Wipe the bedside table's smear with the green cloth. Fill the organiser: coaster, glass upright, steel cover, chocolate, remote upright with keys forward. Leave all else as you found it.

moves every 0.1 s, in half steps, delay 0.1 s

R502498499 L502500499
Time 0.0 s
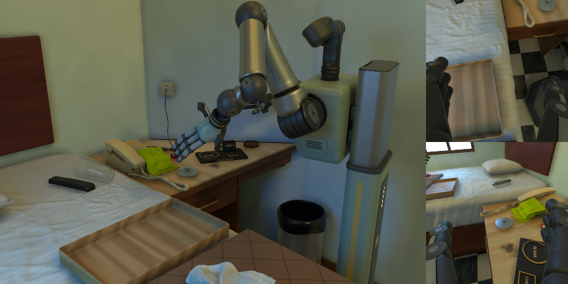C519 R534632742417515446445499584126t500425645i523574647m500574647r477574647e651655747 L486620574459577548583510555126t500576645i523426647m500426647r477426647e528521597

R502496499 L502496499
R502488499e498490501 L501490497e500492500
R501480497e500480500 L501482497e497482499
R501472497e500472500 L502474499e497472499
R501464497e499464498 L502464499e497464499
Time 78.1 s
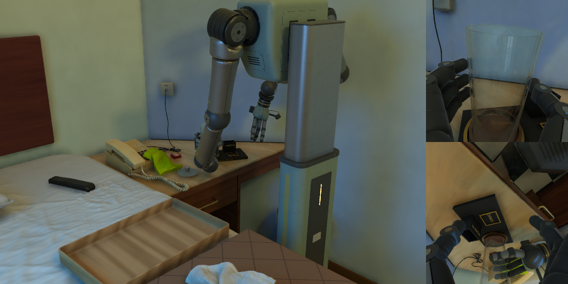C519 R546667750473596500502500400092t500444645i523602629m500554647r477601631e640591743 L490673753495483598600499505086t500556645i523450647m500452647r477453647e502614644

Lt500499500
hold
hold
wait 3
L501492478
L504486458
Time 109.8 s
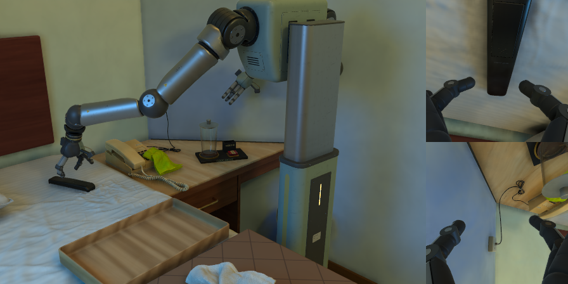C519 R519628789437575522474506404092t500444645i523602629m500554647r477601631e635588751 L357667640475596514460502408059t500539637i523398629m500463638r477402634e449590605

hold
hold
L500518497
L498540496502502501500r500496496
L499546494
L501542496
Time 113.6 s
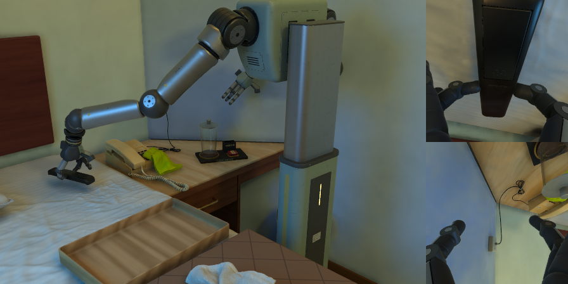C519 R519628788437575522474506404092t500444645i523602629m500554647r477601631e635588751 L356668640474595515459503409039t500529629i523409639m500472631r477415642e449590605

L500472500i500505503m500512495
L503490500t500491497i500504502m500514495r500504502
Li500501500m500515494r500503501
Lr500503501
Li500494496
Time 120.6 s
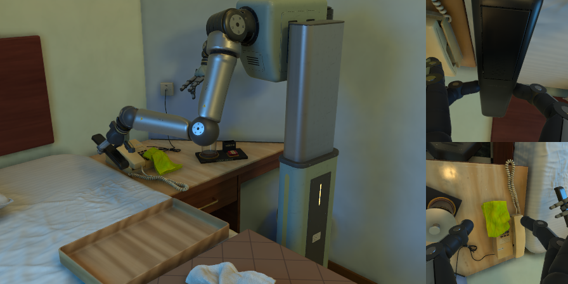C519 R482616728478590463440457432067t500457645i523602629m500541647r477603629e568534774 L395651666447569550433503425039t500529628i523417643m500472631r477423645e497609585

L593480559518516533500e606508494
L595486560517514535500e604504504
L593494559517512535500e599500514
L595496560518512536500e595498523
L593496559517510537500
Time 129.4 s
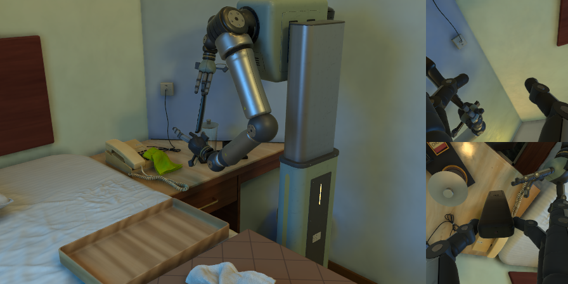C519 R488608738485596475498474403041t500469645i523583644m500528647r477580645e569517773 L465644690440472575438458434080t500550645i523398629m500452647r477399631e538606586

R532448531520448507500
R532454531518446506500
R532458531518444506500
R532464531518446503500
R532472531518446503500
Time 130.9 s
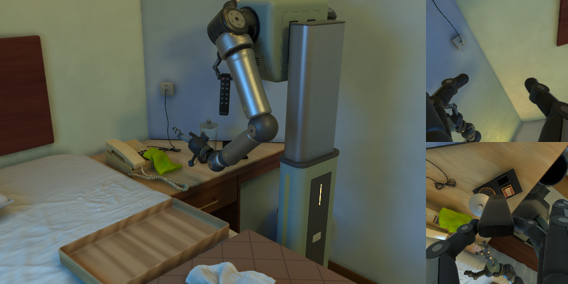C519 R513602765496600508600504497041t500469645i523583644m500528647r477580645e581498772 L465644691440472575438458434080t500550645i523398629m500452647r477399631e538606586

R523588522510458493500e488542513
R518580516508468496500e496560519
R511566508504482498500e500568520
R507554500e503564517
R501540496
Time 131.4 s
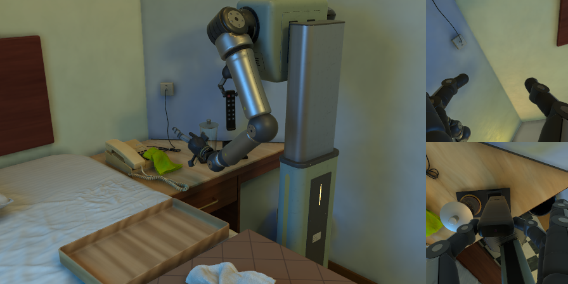C519 R518624771498599514596499526041t500469645i523583644m500528647r477580645e579513776 L465645691440472575438458434080t500550645i523398629m500452647r477399631e538606586

R500528497
R500514497
hold
hold
hold
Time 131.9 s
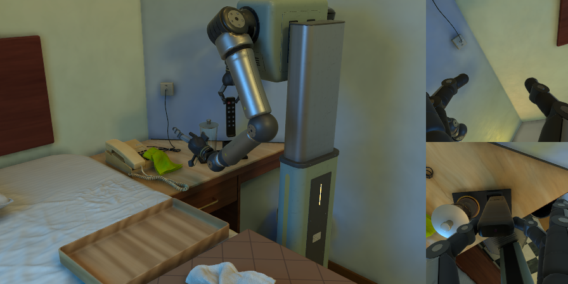C519 R518630771498599514597499526041t500469645i523583644m500528647r477580645e578517777 L465645691440472575438458434080t500550645i523398629m500452647r477399631e538606586

R497502498
R491508496
R489512494
R489512494
R494510495
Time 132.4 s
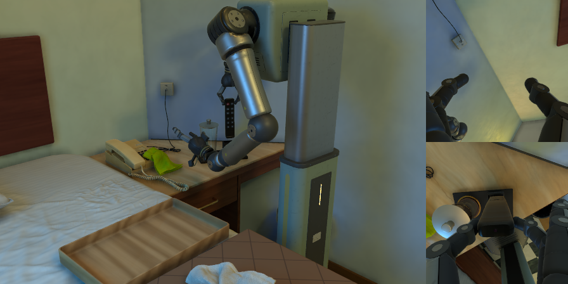C519 R516632770497599514597499526041t500469645i523583644m500528647r477580645e576519776 L465645691440472575438458434080t500550645i523398629m500452647r477399631e538606586

R498508496
R501504498
R501500498
hold
hold
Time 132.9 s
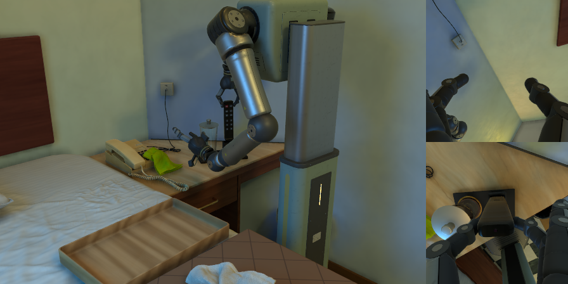C519 R516634770497599514597499526041t500469645i523583644m500528647r477580645e575520776 L465645691440472575438458434080t500550645i523398629m500452647r477399631e538606586

R501504498
R501508498
R501510498
R501510498
R502512497
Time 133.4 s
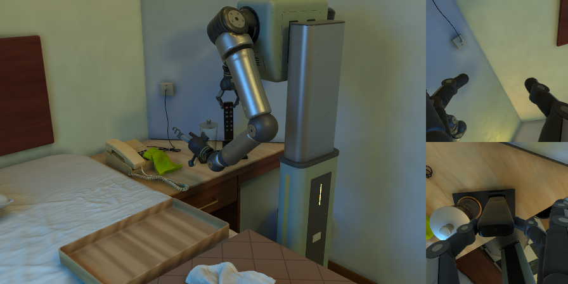C519 R516636770497599514597499526041t500469645i523583644m500528647r477580645e574521776 L465645691440472575438458434080t500550645i523398629m500452647r477399631e538606586

R502512497
R502512497
R501512498e503518502
R501514498e505528504
R501514498e503524502
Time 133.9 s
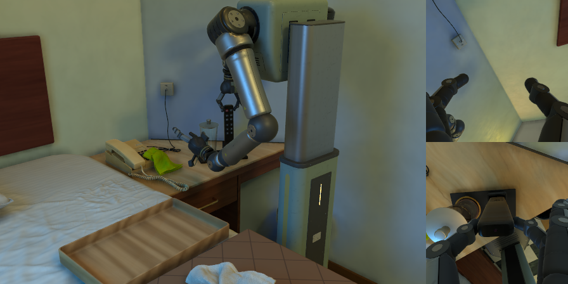C519 R516640770497599514597499526041t500469645i523583644m500528647r477580645e575526777 L465645691440472575438458434080t500550645i523398629m500452647r477399631e538606586

R501512498e502516501
R500512497
R500506497
hold
hold
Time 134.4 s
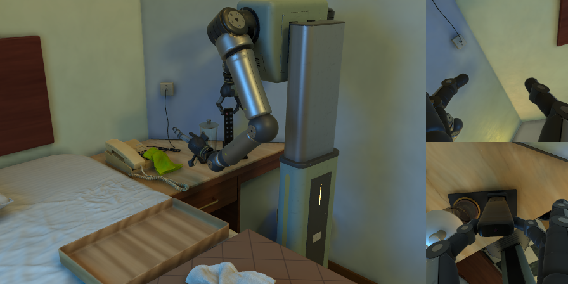C519 R516643770498599514597499526041t500469645i523583644m500528647r477580645e575529777 L465644691440472575438458434080t500550645i523398629m500452647r477399631e538606586

R501508498
R501518498
R502522497
R501518498
R499510504
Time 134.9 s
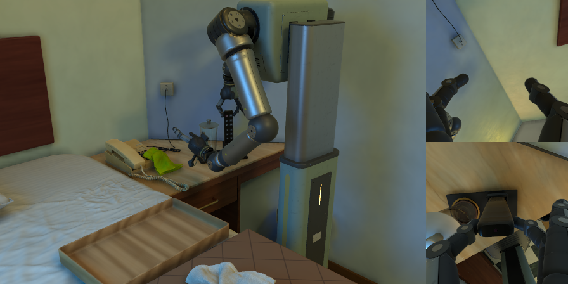C519 R516647769498599514597499526041t500469645i523583644m500528647r477580645e574532776 L465645691440472575438458434080t500550645i523398629m500452647r477399631e538606586

R498506509t500510498m500484496
Rt500504499i500502499m500494499
Rt500499500i500501500m500501500
hold
Rt500499500
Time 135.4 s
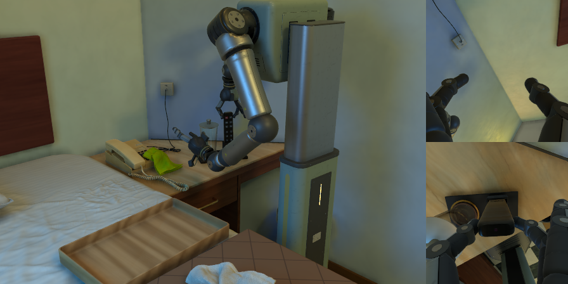C519 R515649771497599514597499526044t500468645i523584643m500529647r477580645e574532776 L465645691440472575438458434080t500550645i523398629m500452647r477399631e538606586

Rt500499500m500500499
Rt500497500i500503498m500503500r500504498
Rt500494500i500508495m500506500r500510494
Rt500495500i500513491r500512492
Rt500498500i500513491m500503500r500512492
Ri500509493r500512491
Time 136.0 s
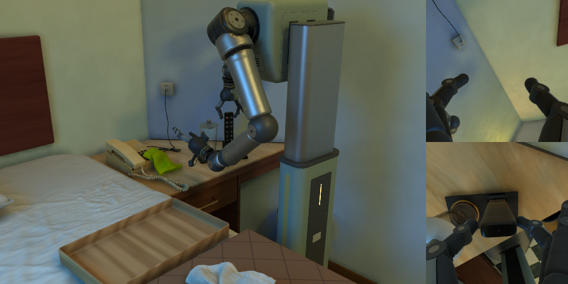C519 R515649771497599514597499526055t500463645i523594636m500535647r477591638e574532776 L465645691440472575438458434080t500550645i523398629m500452647r477399631e538606586

Ri500507494r500510492
Ri500505495r500508494
hold
hold
Ri500502499
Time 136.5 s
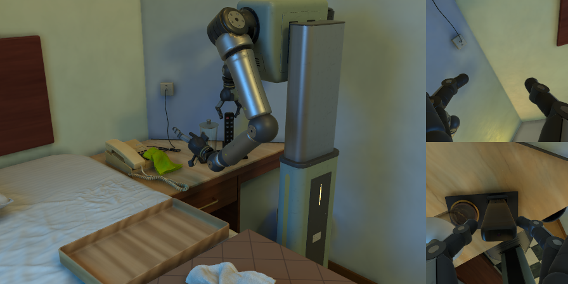C519 R515649771497599514597499526055t500463645i523601630m500535647r477603629e574532776 L465645691440472575438458434080t500550645i523398629m500452647r477399631e538606586

hold
hold
hold
hold
hold
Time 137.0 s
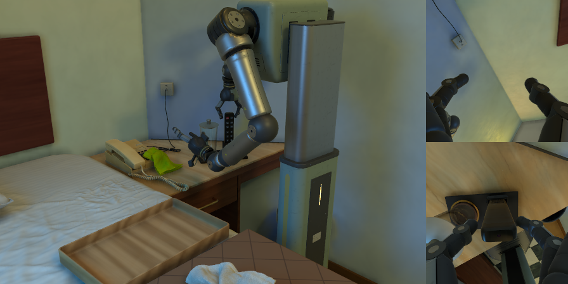C519 R515649771497599514597499526054t500463645i523603629m500535647r477603629e574532776 L465645691440472575438458434080t500550645i523398629m500452647r477399631e538606586

hold
hold
R501474498t500499500m500501500
R501450498m500502500
R506436495t500495500m500505500
R515434486t500492500m500508500
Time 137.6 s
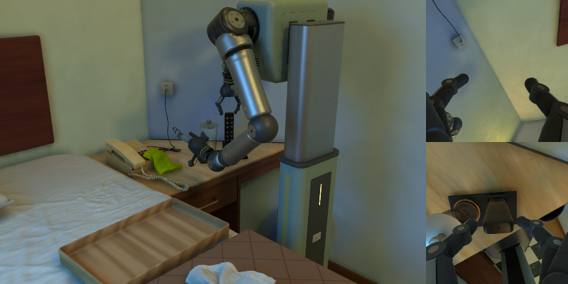C519 R516641771497599514597499526057t500462645i523603629m500537647r477603629e576527777 L465645691440472575438458434080t500550645i523398629m500452647r477399631e538606586

R529428474t500489500m500511500
R542430464t500491500
R539442464
R529460474
R513478485
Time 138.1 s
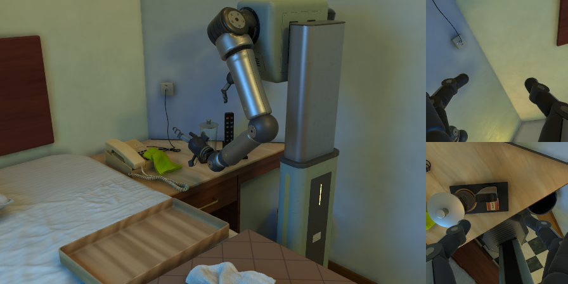C519 R524625763497599514597499526078t500452645i523603629m500547647r477603629e585517778 L465644690440472575438458434080t500550645i523398629m500452647r477399631e538606586

R504492495
Rt500499500
hold
hold
L502498497
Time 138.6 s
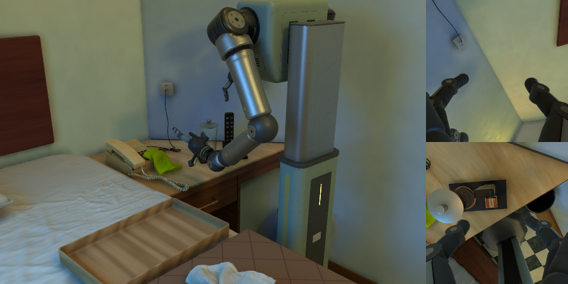C519 R525624763497599514597499526079t500451645i523603629m500547647r477603629e585517778 L465645691440472575438458434080t500550645i523398629m500452647r477399631e538606586

hold
hold
hold
hold
hold
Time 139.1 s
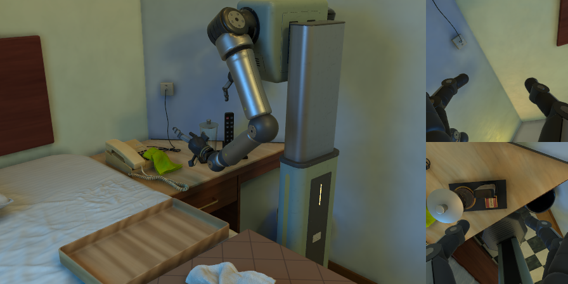C519 R525624763497599514597499526079t500451645i523603629m500547647r477603629e585517778 L465644691440472575438458434080t500550645i523398629m500452647r477399631e538606586

hold
hold
hold
hold
hold
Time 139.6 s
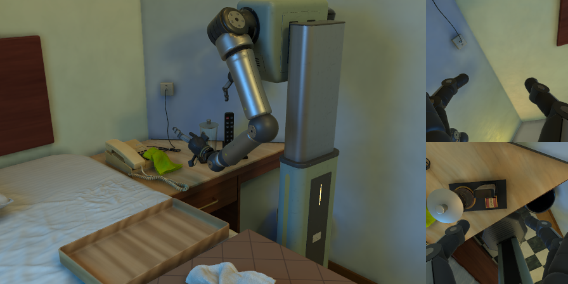C519 R525624763497599514597499526079t500451645i523603629m500547647r477603629e585517778 L465644691440472575438458434080t500550645i523398629m500452647r477399631e538606586

done
